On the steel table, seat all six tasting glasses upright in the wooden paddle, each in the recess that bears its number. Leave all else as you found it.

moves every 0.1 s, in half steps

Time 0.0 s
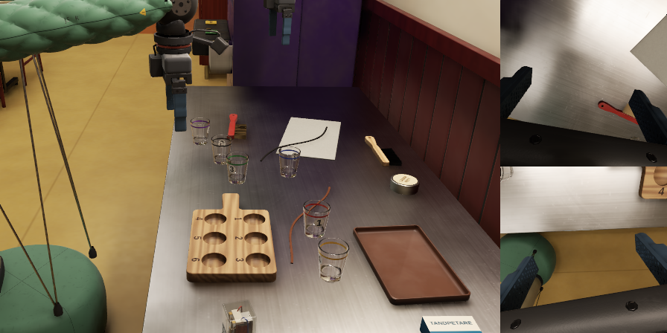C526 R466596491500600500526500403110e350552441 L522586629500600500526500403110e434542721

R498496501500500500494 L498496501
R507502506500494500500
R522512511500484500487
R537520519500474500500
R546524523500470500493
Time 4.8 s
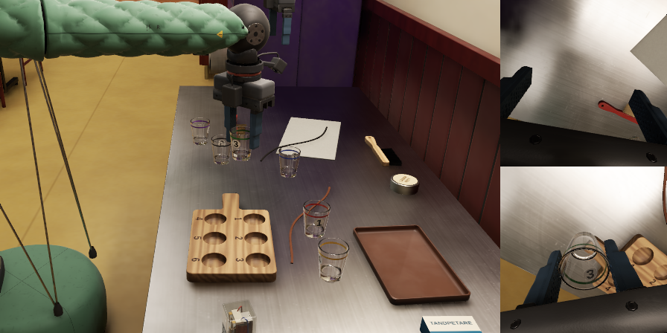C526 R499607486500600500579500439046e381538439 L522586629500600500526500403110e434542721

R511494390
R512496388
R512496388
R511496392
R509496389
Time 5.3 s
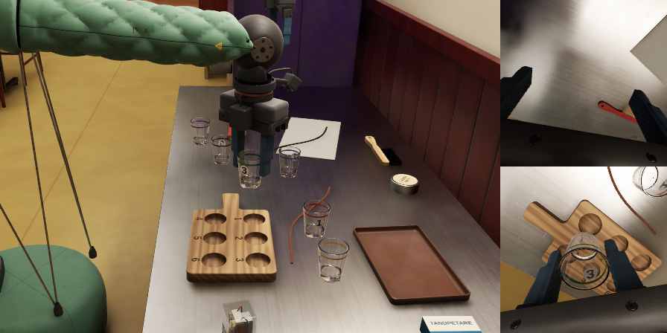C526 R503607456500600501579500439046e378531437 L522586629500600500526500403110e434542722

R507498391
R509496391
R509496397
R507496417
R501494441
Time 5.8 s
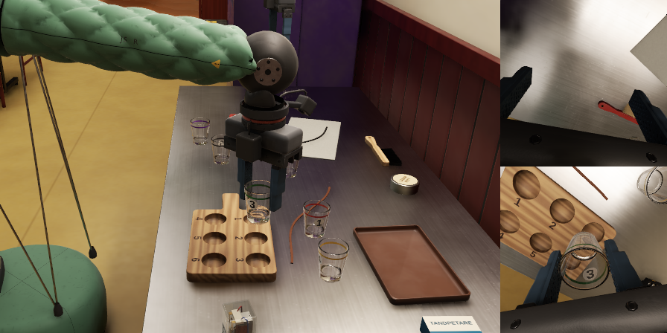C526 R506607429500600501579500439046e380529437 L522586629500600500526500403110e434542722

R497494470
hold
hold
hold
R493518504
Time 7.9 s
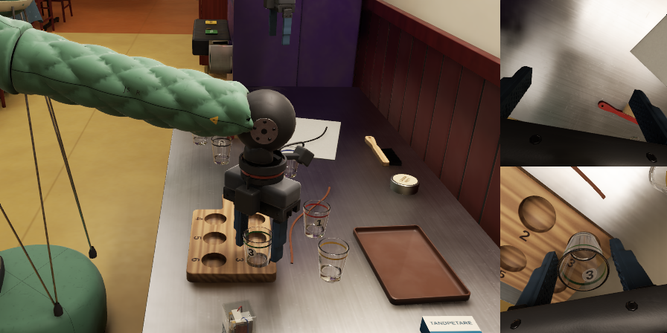C526 R506626426500600500579500439057e383540441 L522586629500600500526500403110e434542722

hold
R494494501
hold
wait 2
R493474503
R498452501500500500503
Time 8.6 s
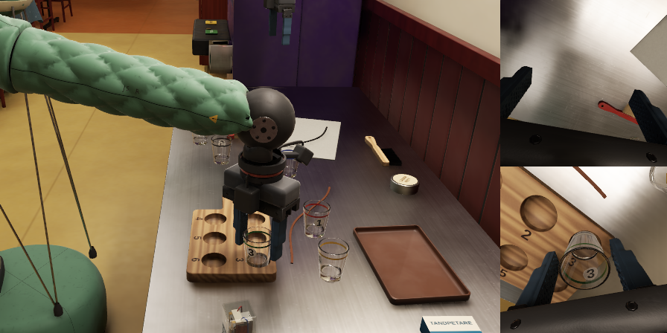C526 R506625426500600500579500439057e382539440 L522586629500600500526500403110e434542722

R515434497
R536436494500500500504
R553450492e567544540
R557478493e575572558
R557494495500502500505e582582570
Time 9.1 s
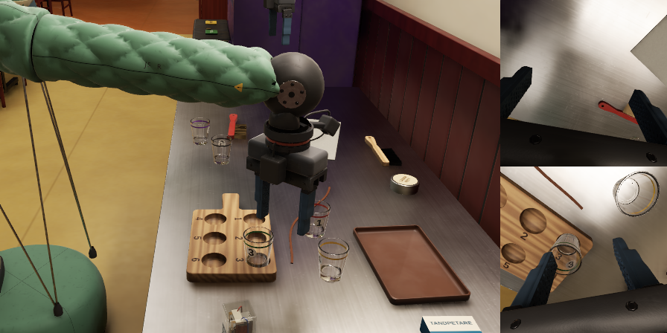C526 R516613425500600500579501439064e391542444 L522586629500600500526500403110e434542721

R563496494e595572579
R565500494e603548577
R563504496498500500503e604530575
R548510497e591520566
R529516500
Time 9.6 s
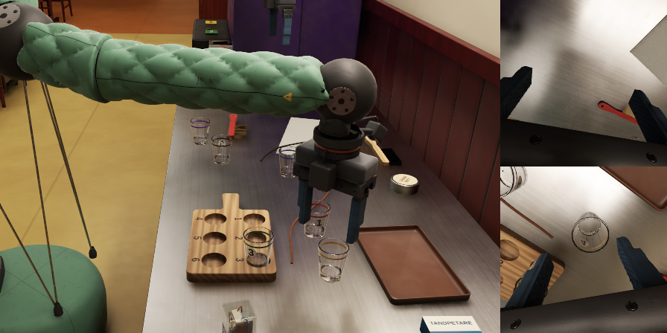C526 R533615422499600501579501439072e410552459 L522586629500600500526500403110e434542722

R511510498
R500502500
hold
hold
R495518503
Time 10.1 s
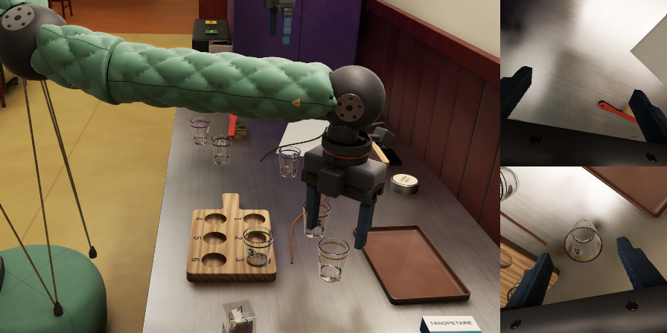C526 R535616422500600500579500439072e413553461 L522586629500600500526500403110e434542722

R495540503499500498500
R495548503
R496540501500500498460
R496524501500500500460
R496510501500500500460
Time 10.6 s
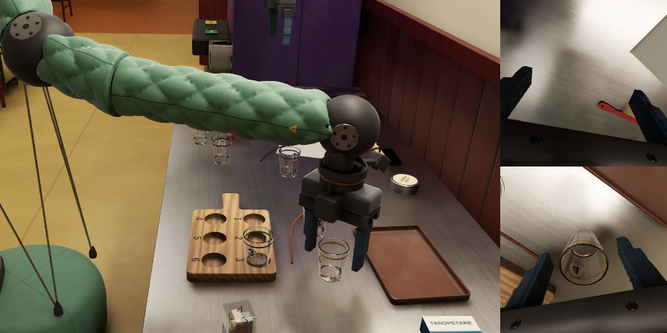C526 R535627422500600500579500439069e414556464 L522586629500600500526500403110e434542722

R494498501500500500460
R493496503500500500460
R494496501498500500490
R496496501499502498490
R496496501500502498490
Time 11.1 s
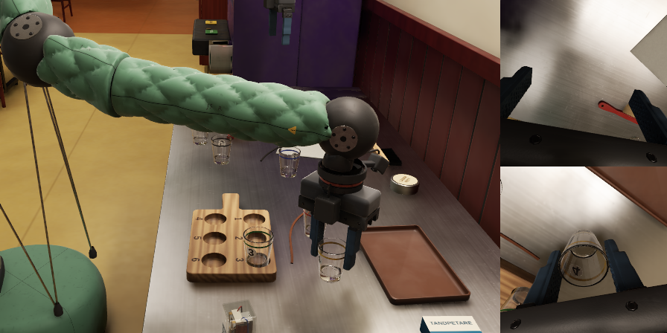C526 R535627422501600499579499439047e414556464 L522586629500600500526500403110e434542722

hold
R496496501500500500500
hold
hold
hold
R496470501
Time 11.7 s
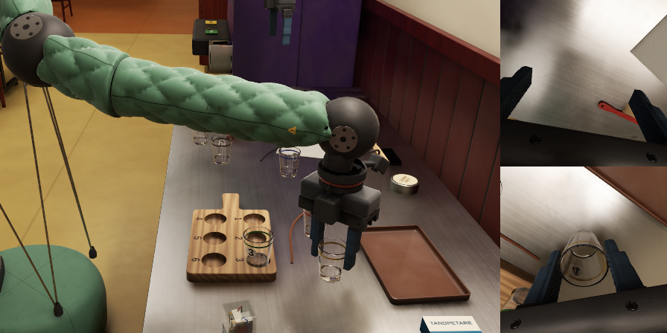C526 R535627422500600500579499439047e414556464 L522586629500600500526500403110e434542722

R493440504
R479412512
R459406525
R442424536
R432448544
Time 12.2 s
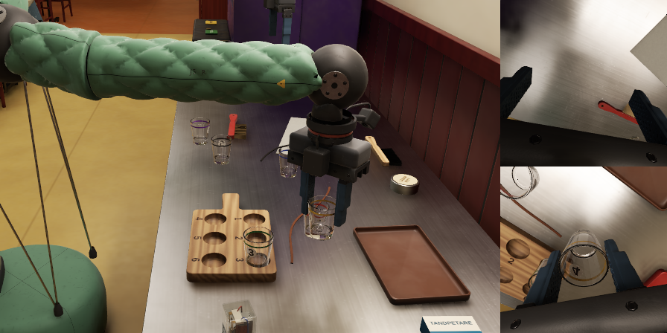C526 R529609427501600499579498439047e402552454 L522586629500600500526500403110e434542722

R427472549e448518486
R425484550e445526491
R424498552
R419498555
R412498562
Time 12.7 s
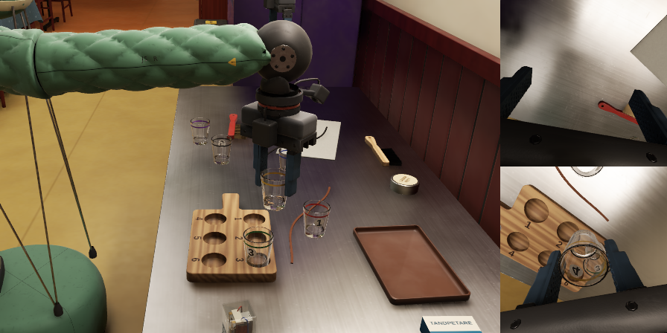C526 R510605440501600499579498439047e382555448 L522586629500600500526500403110e434542722

R407500565
R402502568
R415500558501500502500
R434500546
R460500530
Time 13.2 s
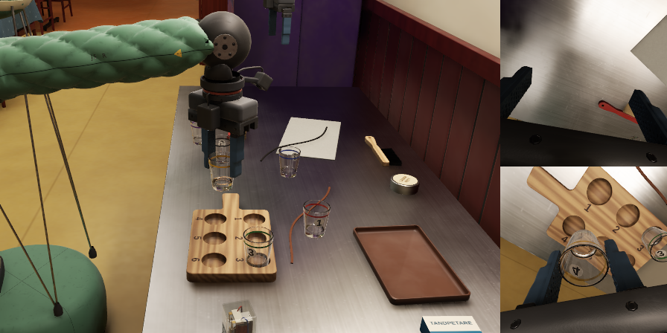C526 R489605455501600499579499439047e362561447 L522586630500600500526500403110e434542722

hold
hold
hold
hold
hold
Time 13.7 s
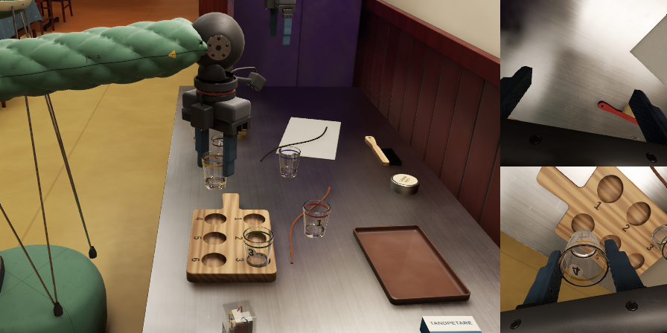C526 R487606457500600500579500439047e361561447 L522586629500600500526500403110e434542721

hold
R497496503
hold
hold
R498500501
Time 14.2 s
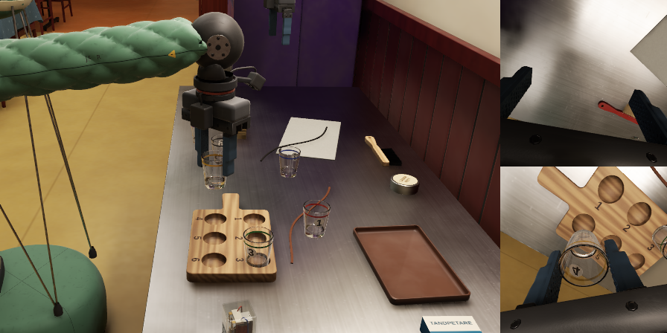C526 R487606457500600500579500439047e361561447 L522586629500600500526500403110e434542721

R496518501
R496540501502500500500e513520513
R496558501
R498564501
R498554501
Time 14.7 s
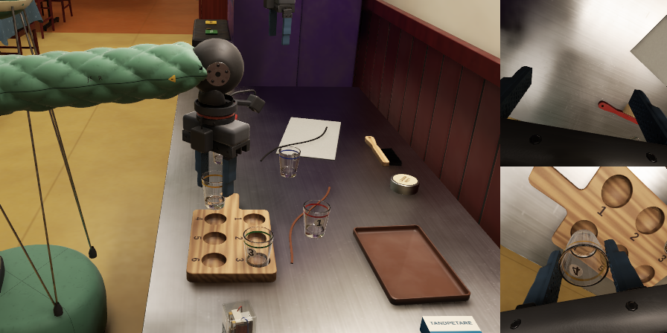C526 R487618457499600501579501439047e360566449 L522586629500600500526500403110e434542721

R498534501
R498522501
R498518501
R498510501
R496504501500500500511
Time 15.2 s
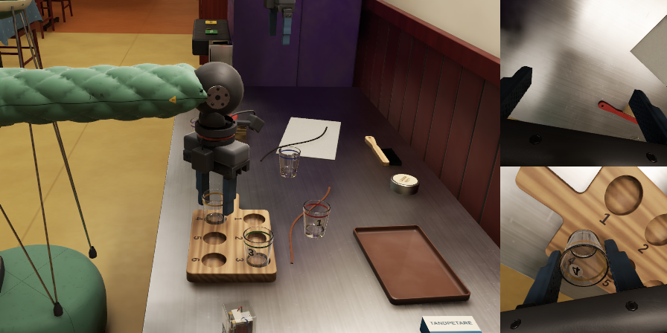C526 R488625457500600501579501439047e360568451 L522586629500600500526500403110e434542721

R496500501
hold
hold
hold
hold
R498474501
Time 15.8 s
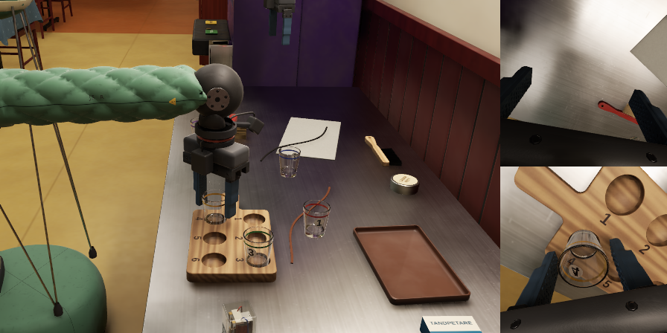C526 R487626457500600501579501439058e360568451 L522586629500600500526500403110e434542721

R497450505
R497426520
R497420540500500500503
R496436569
R495462591500500500505
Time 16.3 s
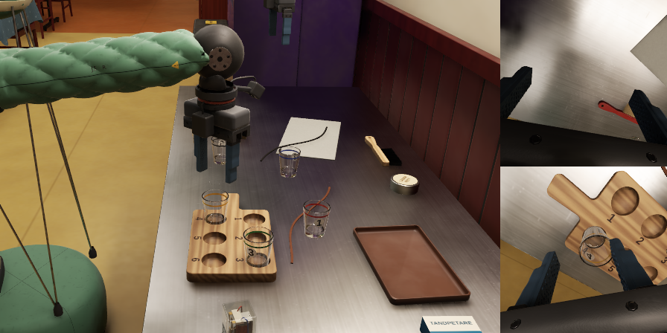C526 R487611465500600500579500439060e361565449 L522586629500600500526500403110e434542721

R497480602e530522519
R497490604
R497496604
R497496604500500498504
R496496606e545492502 L496496501
